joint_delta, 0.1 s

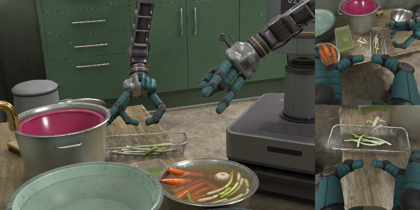R joints 43 93 -37 70 107 62 -80, 531 -538 343, 58 37 -73, 56 -83 3, 24, tips 0 -28 208, 37 155 215, 0 25 210, -37 164 207. L joints 28 98 28 105 -17 -33 8, 590 -238 535, 43 -68 -60, -85 -53 0, 22, tips 0 27 208, 37 -164 207, 0 -23 211, -37 -164 207. Torso joints 41. Camera 2005 398 985, -82 -48 -31, -49 87 -5

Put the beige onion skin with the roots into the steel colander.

R500502500495499499503501t500500500i500506494m500500500r500499500 L500500500500500500500499t500500500i500500500m500500500
